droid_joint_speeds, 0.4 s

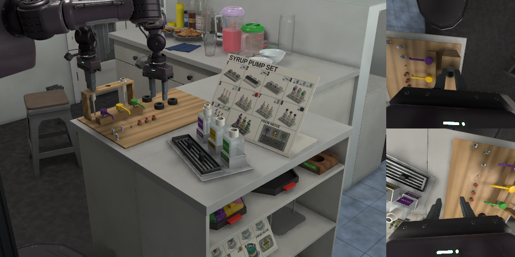R joints 100 55 -118 95 -70 4 130, 491 -320 160, 0 0 -100, 2 100 0, 44. L joints 95 10 -113 89 -68 5 154, 460 4 145, 0 0 -100, 26 97 0, 21. Torso joints 816. Base. Camera -770 -1312 783, 75 50 -43, 55 -84 -1

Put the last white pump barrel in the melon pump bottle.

[0.00, 0.00, 0.00, 0.00, 0.00, 0.00, 0.00, 0.60, 0.02, 0.00, 0.02, 0.00, -0.04, 0.03, 0.00, 1.00, 0.000, 0.000, 0.000, 0.000]
